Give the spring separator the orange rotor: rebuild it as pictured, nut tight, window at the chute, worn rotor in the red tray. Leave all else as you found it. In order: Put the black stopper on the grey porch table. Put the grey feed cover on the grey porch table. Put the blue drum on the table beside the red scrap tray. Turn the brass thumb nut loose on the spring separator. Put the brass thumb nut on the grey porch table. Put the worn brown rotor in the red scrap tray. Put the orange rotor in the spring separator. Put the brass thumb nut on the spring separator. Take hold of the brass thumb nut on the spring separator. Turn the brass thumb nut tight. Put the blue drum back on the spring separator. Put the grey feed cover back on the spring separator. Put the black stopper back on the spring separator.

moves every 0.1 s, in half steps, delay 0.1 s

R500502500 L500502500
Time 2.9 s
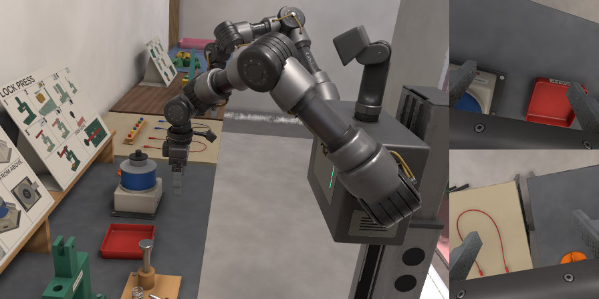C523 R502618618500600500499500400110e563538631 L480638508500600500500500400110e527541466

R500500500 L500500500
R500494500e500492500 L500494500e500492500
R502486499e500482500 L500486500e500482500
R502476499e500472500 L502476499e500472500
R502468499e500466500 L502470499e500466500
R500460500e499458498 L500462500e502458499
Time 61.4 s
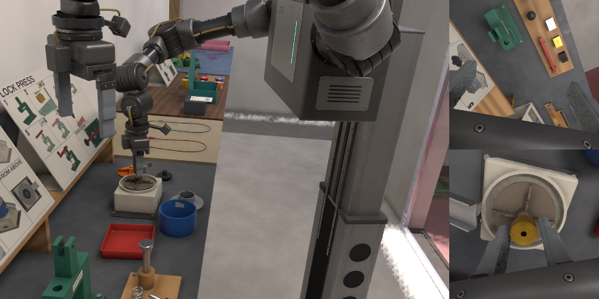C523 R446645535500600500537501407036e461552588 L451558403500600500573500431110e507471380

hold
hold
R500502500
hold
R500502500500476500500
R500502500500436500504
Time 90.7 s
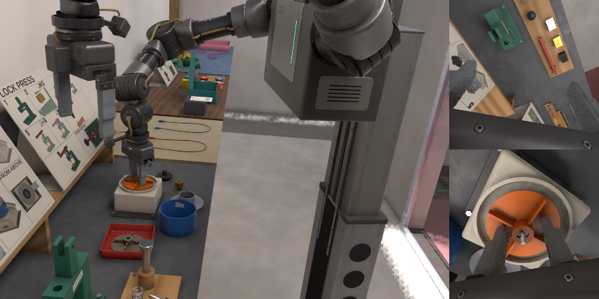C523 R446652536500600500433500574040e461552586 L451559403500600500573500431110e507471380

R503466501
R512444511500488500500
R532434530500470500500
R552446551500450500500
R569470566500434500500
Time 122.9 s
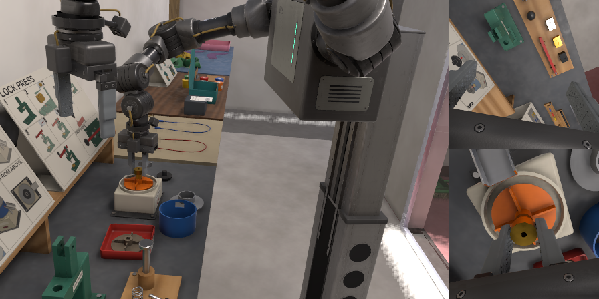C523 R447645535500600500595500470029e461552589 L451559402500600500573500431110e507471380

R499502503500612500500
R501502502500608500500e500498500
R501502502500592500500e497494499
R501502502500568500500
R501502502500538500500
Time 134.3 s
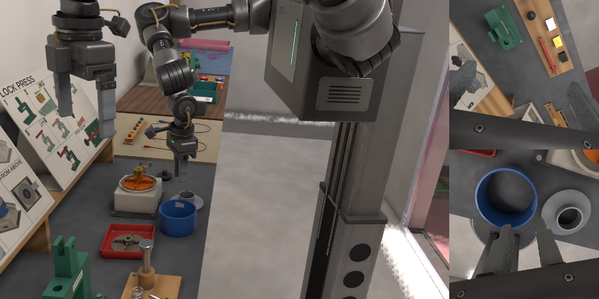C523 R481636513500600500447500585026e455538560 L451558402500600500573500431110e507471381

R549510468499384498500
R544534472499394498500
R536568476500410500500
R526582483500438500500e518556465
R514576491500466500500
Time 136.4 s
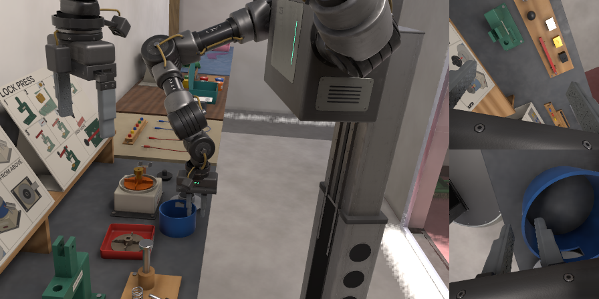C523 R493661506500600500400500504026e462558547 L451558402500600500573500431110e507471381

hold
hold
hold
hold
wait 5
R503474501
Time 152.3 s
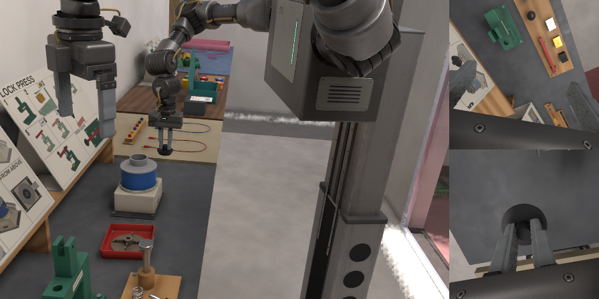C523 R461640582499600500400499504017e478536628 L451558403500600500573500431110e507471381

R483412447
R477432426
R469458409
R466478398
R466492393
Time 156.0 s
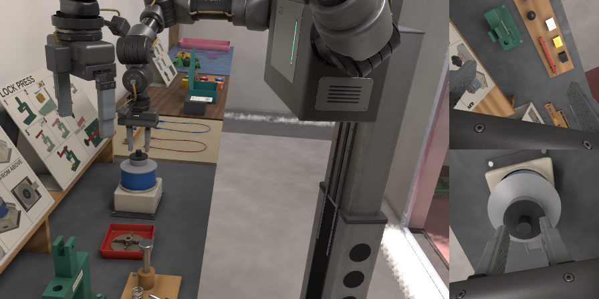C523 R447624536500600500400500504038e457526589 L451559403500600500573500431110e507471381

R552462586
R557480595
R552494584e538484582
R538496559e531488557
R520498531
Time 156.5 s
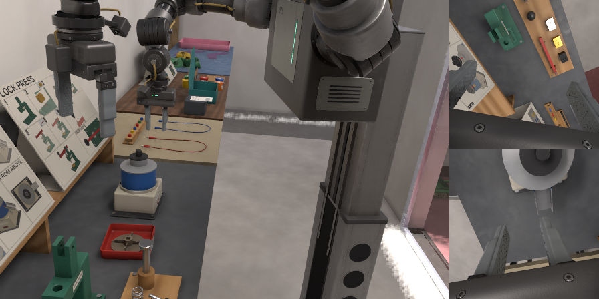C523 R459615556499600500400499505038e465520609 L451558403500600500573500431110e507471380

hold
hold
hold
hold
hold
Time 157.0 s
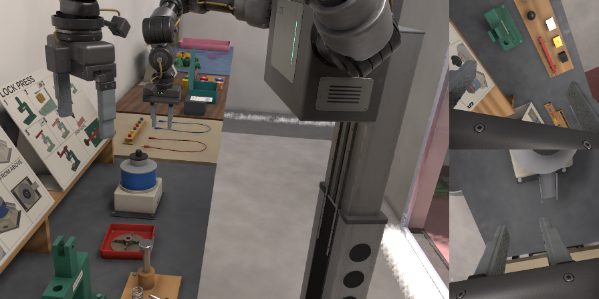C523 R461615559500600500400500504038e467519613 L451559402500600500573500431110e507471380

hold
R502502499
hold
hold
hold
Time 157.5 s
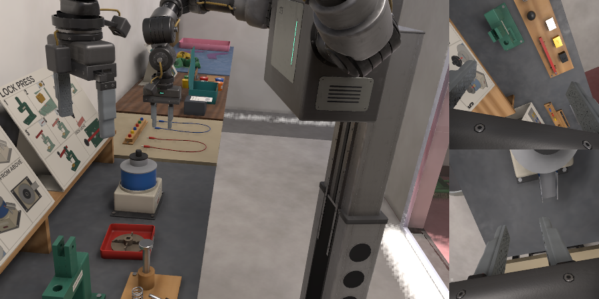C523 R461615559500600500400500504038e467519613 L451558403500600500573500431110e507471380

hold
hold
hold
hold
hold
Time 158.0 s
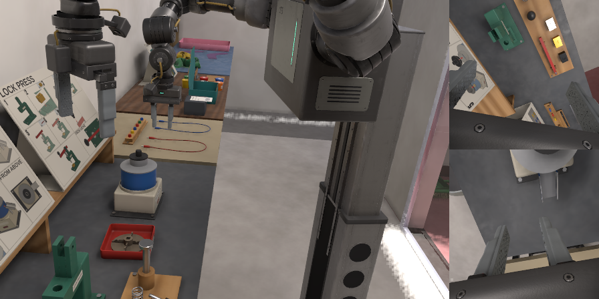C523 R461615560500600500400500504038e467519613 L451558403500600500573500431110e507471380

hold
hold
hold
hold
hold
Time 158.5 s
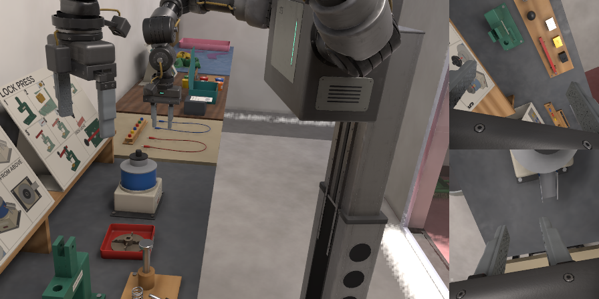C523 R461615559500600500400500504038e467519613 L451558403500600500573500431110e507471380

done
